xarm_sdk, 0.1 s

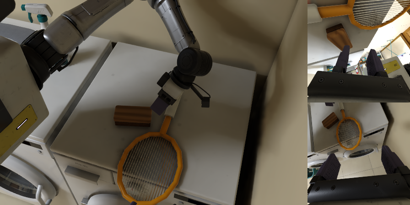R 528 -18 252, -13 76 -63, 99 4 -16, 94. L 355 331 141, -38 -43 -82, 13 -90 41, 40. Base. Camera 624 -182 846, -32 56 -77, 87 49 0
right.set_servo_cartesian([528.5, -18.0, 252.0, -166.0, -49.2, 81.6])
right.set_gripper_position(850)
left.set_servo_cartesian([355.4, 331.1, 141.0, 153.5, 23.4, -3.0])
left.set_gripper_position(365)
base.move(0.0, 0.0, 0.0)

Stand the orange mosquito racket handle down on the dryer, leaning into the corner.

right.set_servo_cartesian([528.5, -18.1, 252.1, -166.0, -49.2, 81.6])
left.set_servo_cartesian([357.4, 325.1, 136.3, 156.4, 22.2, -10.9])
base.move(0.0, -0.1, 0.0)
